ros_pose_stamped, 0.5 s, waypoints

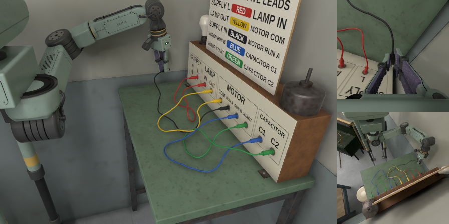R 629 395 113, 18 11 -98, -54 84 0, 11. Base. Camera 465 -607 504, 15 84 -52, 98 -17 1
pose: {position: {x: 0.6285, y: 0.3951, z: 0.1129}, orientation: {x: -0.278, y: 0.955, z: 0.028, w: 0.100}}
gripper: {position: 0.0106}
base: {forward: 0.0000, left: 0.0000, turn_left: 0.000}

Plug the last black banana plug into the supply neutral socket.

pose: {position: {x: 0.6820, y: 0.4067, z: 0.1117}, orientation: {x: -0.072, y: 0.992, z: 0.007, w: 0.106}}
gripper: {position: 0.0000}
